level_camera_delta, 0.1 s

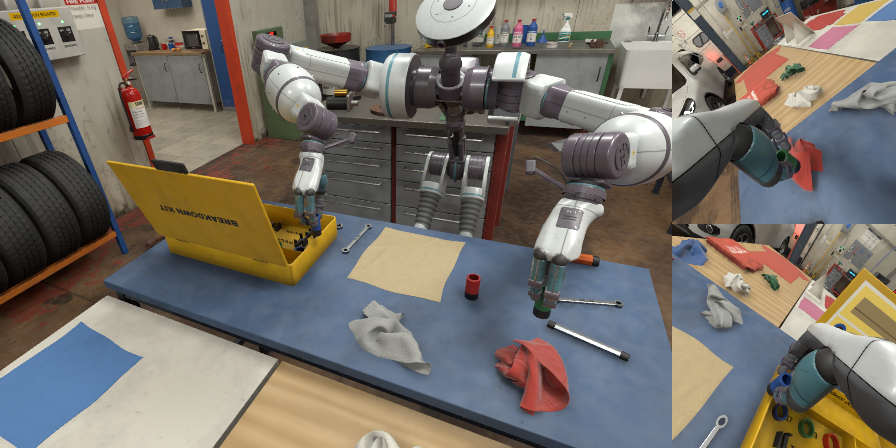R -93 517 916, 1 100 0, -39 1 -92, 18, tips 21 36 153, 30 76 154, 6 73 154. L 352 502 569, 0 100 -1, 56 1 83, 20, tips 22 -37 153, 30 -76 155, 6 -79 154. Base. Camera 668, -4 51 86, 100 7 0

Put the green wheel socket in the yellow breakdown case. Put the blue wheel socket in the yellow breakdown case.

R475500515500500500485t501513497i500491497m500497499 L470498530501504500485t501487497i499508498m501506497 B500500500
